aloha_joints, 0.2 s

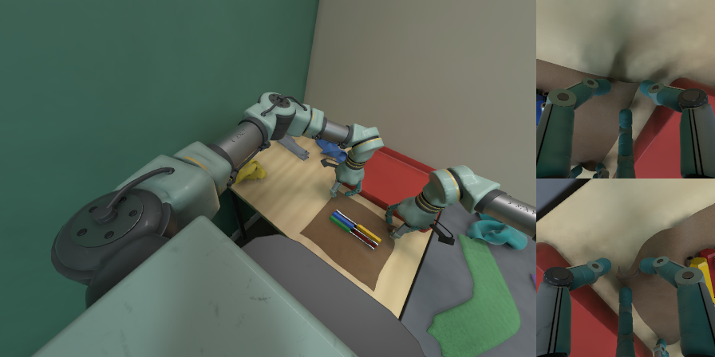R joints 85 22 -106 81 -117 86 98, 553 -118 24, 0 0 -100, -45 89 0, 40, tips 0 -28 147, 24 14 147, -24 14 146. L joints 85 17 -106 72 -114 85 75, 577 95 23, 0 0 -100, 72 69 0, 40, tips 0 28 147, 25 -14 147, -24 -14 147. Torso joints 362. Base. Camera 87 49 591, 49 41 -77, 64 -77 0
[1.489, 0.296, -1.853, 1.256, -1.986, 1.483, 1.304, 0.28, 0.000, 0.028, 0.147, 0.025, -0.014, 0.147, -0.024, -0.014, 0.147, 1.489, 0.392, -1.843, 1.411, -2.036, 1.495, 1.703, 0.28, 0.000, -0.028, 0.147, 0.024, 0.014, 0.147, -0.024, 0.014, 0.146, 0.362, 0.000, 0.000, 0.000]

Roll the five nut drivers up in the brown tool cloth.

[1.470, 0.292, -1.852, 1.238, -1.987, 1.470, 1.304, 0.28, 0.000, 0.028, 0.147, 0.025, -0.014, 0.147, -0.025, -0.014, 0.147, 1.472, 0.389, -1.843, 1.401, -2.044, 1.483, 1.713, 0.28, 0.000, -0.028, 0.147, 0.024, 0.014, 0.147, -0.024, 0.014, 0.147, 0.362, 0.000, 0.000, 0.000]
